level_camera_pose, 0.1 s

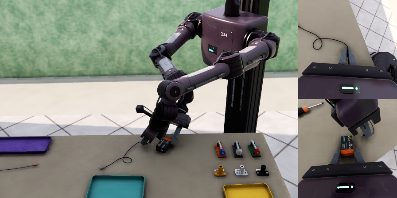R 40 830 1091, -41 64 -65, -85 0 53, 39. L -53 819 1076, -43 85 30, 45 -9 89, 5. Camera 850, -2 50 86, 100 4 0
R510708523459564435415500553039 L487705519457585530545491589005

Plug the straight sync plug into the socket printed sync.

R510708523459564435415500553027 L489706520461585535552490585000
